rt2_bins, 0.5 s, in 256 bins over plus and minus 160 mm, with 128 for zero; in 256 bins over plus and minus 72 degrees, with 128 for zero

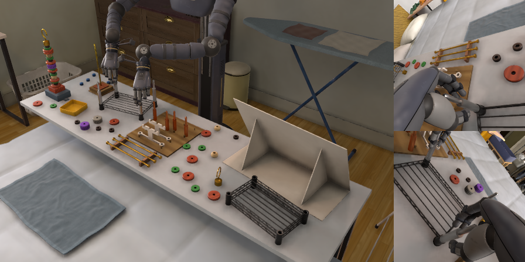R 551 -122 99, 0 0 -100, 83 56 0, 22, tips 15 28 124, 24 65 125, 6 66 125, -10 40 66, -21 39 59. L 626 130 101, 0 0 -100, -81 -58 0, 22, tips 15 -29 124, 24 -65 125, 7 -66 126, -10 -40 66, -22 -40 59. Base. Camera 1665 1277 982, -65 -51 -57, -62 79 0

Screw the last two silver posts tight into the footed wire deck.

0 128 128 128 128 128 126 221 128 132 128 128 124 128 128 125 128 128 128 128 128 128 128 129 128 128 128 128 126 221 128 125 128 128 131 128 128 133 128 128 128 128 128 128 128 128 128 128
